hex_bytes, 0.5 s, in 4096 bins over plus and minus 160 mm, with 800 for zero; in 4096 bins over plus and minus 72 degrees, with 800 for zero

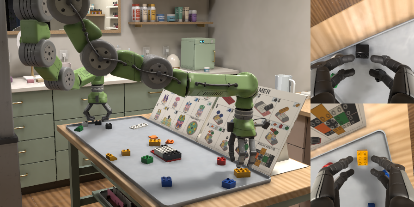R 289 469 1253, 0 100 1, 15 1 -99, 42, tips 18 -29 147, 18 29 146, -18 29 146, -18 -29 146. L -276 500 1868, 0 100 -1, 100 0 9, 33, tips 18 25 131, 18 -24 131, -18 -24 131, -18 24 131. Base. Camera 1348, 0 21 98, 100 0 0

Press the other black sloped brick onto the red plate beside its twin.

800800800800800800AAC800800800800800800800800800800800800803804831800800800C0E8007DA7FF8008138018008137FF8007ED7FF800800800
